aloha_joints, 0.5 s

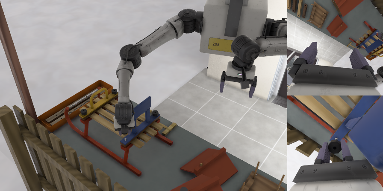R joints 69 42 -86 61 -101 90 -7, 581 -413 256, -25 -12 -96, -44 90 0, 32. L joints 110 16 -95 70 108 -97 54, 599 63 625, 0 0 -100, 0 -100 0, 94. Torso joints 524. Base. Camera 1547 22 1298, -75 -26 -62, -31 95 -2
[1.925, 0.276, -1.659, 1.217, 1.888, -1.697, 0.947, 1.00, 1.210, 0.740, -1.503, 1.058, -1.755, 1.563, -0.115, 0.34, 0.524, 0.000, 0.000, 0.000]

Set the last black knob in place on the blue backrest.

[1.925, 0.276, -1.659, 1.217, 1.888, -1.697, 0.947, 1.00, 1.199, 0.735, -1.514, 1.058, -1.771, 1.543, -0.170, 0.25, 0.523, 0.000, 0.000, 0.000]
